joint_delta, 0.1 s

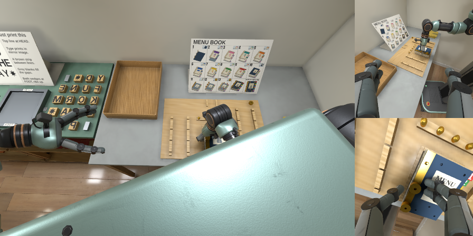R joints -22 5 116 5 -93 90, 296 -257 73, 0 0 -100, 4 -100 0, 41, tips 0 -29 145, 12 30 146, -12 28 146. L joints -2 37 122 96 -85 30, 381 144 355, 0 -87 -50, -100 0 0, 126, tips 0 75 145, 12 -74 147, -12 -74 147. Torso joints 875. Base. Camera 110 -22 816, 41 -16 -90, -37 -93 0

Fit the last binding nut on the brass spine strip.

R501501503501497500501t500499500i500500500m500500500 Lt500500500 B500500500
